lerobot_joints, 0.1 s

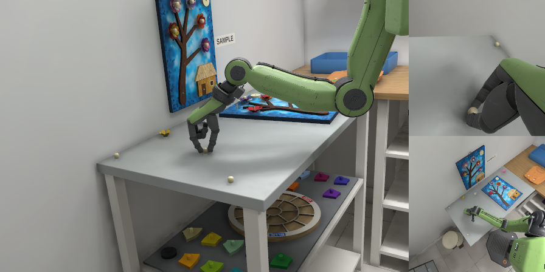R joints 13 -3 100 -76 -5, 550 -128 16, 0 0 -100, 100 9 0, 3, tips 15 33 124, 16 58 126, 6 44 71, -10 41 63. Torso joints 711. Base. Camera 363 838 379, 18 -93 -32, -98 -15 -10
{"j1.pos": 12.7, "j2.pos": -3.2, "j3.pos": 99.8, "j4.pos": -75.5, "j5.pos": -5.3, "grip.pos": 3, "thumb_x.pos": 14.8, "thumb_y.pos": 33.0, "thumb_z.pos": 124.5, "index_x.pos": 15.7, "index_y.pos": 57.9, "index_z.pos": 125.8, "middle_x.pos": 6.3, "middle_y.pos": 43.6, "middle_z.pos": 70.9, "ring_x.pos": -10.0, "ring_y.pos": 41.0, "ring_z.pos": 62.5, "t1.pos": 710.6, "forward.pos": 0.0, "left.pos": 0.0, "turn_left.pos": 0.0}

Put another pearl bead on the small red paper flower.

{"j1.pos": 13.1, "j2.pos": -3.3, "j3.pos": 100.9, "j4.pos": -77.1, "j5.pos": -5.3, "grip.pos": 0, "thumb_x.pos": 14.9, "thumb_y.pos": 36.9, "thumb_z.pos": 124.5, "index_x.pos": 16.0, "index_y.pos": 54.9, "index_z.pos": 125.7, "middle_x.pos": 6.2, "middle_y.pos": 43.3, "middle_z.pos": 71.3, "ring_x.pos": -10.0, "ring_y.pos": 41.2, "ring_z.pos": 62.4, "t1.pos": 710.6, "forward.pos": 0.0, "left.pos": 0.0, "turn_left.pos": 0.0}
